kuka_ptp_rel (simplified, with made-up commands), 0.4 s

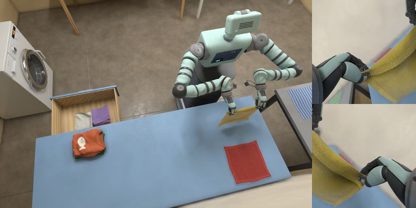R joints 82 57 -68 135 66 -112 132, 483 -95 1031, 38 7 -92, 93 -1 38, 2, tips 14 36 102, 17 50 105, 4 51 104. L joints 71 52 -55 135 65 -117 124, 484 94 1032, 37 -7 -93, -93 0 -37, 3, tips 14 -34 103, 18 -49 106, 4 -50 105. Torso joints 237. Base. Camera 831 -675 2147, -42 10 -90, 22 97 0

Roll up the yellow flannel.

R: PTP_REL {A1 -0.10, A2 0.19, A3 0.04, A4 0.08, A5 -0.12, A6 0.20, A7 -0.11}
R: GRIP(0.0)
L: PTP_REL {A1 0.12, A2 -0.19, A3 -0.08, A4 -0.08, A5 0.09, A6 -0.21, A7 0.11}
L: GRIP(0.0)
